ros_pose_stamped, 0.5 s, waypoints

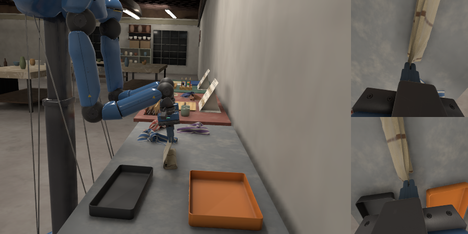R 446 -124 938, 15 1 -99, 99 7 15, 2. L 435 86 939, 15 1 -99, -99 -6 -15, 2. Base. Camera 523 -1439 1342, -4 97 -22, 100 5 4
right_pose: {position: {x: 0.4461, y: -0.1243, z: 0.9377}, orientation: {x: 0.680, y: 0.729, z: 0.054, w: 0.050}}
right_gripper: {position: 0.0022}
left_pose: {position: {x: 0.4348, y: 0.0865, z: 0.9389}, orientation: {x: -0.727, y: 0.683, z: -0.051, w: 0.055}}
left_gripper: {position: 0.0024}
base: {forward: 0.0000, left: 0.0000, turn_left: 0.000}

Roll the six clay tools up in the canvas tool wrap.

right_pose: {position: {x: 0.4494, y: -0.1247, z: 0.9384}, orientation: {x: 0.680, y: 0.729, z: 0.054, w: 0.052}}
right_gripper: {position: 0.0004}
left_pose: {position: {x: 0.4385, y: 0.0870, z: 0.9406}, orientation: {x: -0.727, y: 0.682, z: -0.053, w: 0.055}}
left_gripper: {position: 0.0055}
base: {forward: 0.0001, left: -0.0001, turn_left: 0.000}
